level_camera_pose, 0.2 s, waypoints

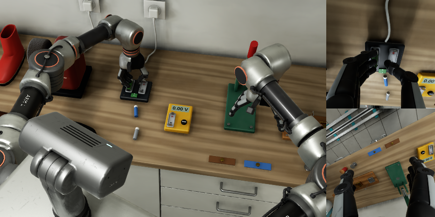R 275 1038 812, 0 100 0, -86 0 50, 126, tips 0 -75 145, 23 74 147, 0 74 147, -23 74 147. L -117 1230 1139, 0 100 0, 99 0 -16, 16, tips 0 18 145, 23 -17 147, 0 -16 147, -23 -17 147. Camera 1285, 0 78 63, 100 1 0
R569760453500600500414500550126t500500500i500500500m500500500r500500500 L471807535500600500599500484016t500500500i500500500m500500500r500500500

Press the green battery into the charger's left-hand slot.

L471809535500600500599500484016i500501500
